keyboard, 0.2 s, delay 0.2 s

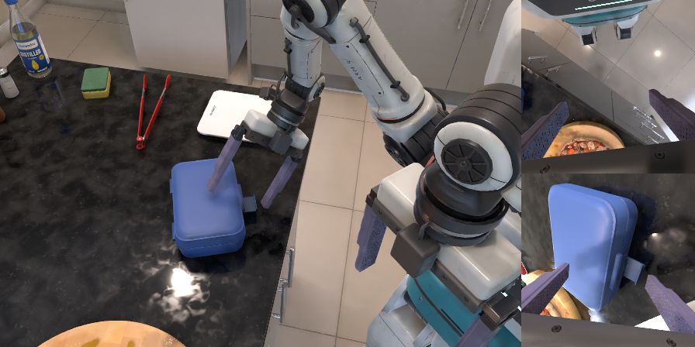R -42 767 631, -48 77 -41, 81 58 14, 122. L 161 498 247, 0 100 0, 53 0 -85, 128. Camera 835, 0 75 67, 100 0 0

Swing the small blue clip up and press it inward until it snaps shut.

-
